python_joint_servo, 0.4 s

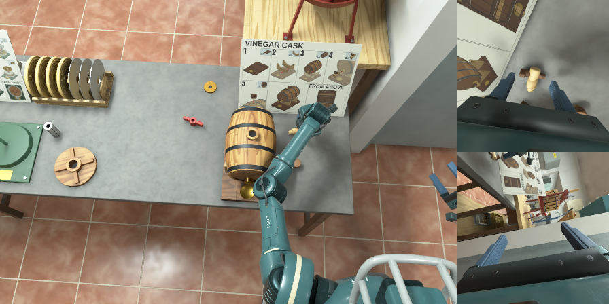R joints 64 63 -89 96 -130 -22 -67, 576 -200 162, 71 71 -1, 0 1 100, 110. L joints 64 21 -46 53 -141 90 -39, 647 274 56, 19 13 -97, -82 -53 -23, 71. Torso joints 417. Base. Camera -15 355 1377, 34 11 -93, 31 -95 0
right.servo_j([1.113, 1.100, -1.548, 1.684, -2.271, -0.380, -1.170])
right.gripper.move(0.110)
left.servo_j([1.109, 0.373, -0.799, 0.924, -2.453, 1.579, -0.689])
left.gripper.move(0.071)
torso.move(0.417)
base.move(0.000, 0.000, 0.000)

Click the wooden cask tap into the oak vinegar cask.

left.servo_j([1.102, 0.338, -0.819, 0.802, -2.463, 1.483, -0.714])
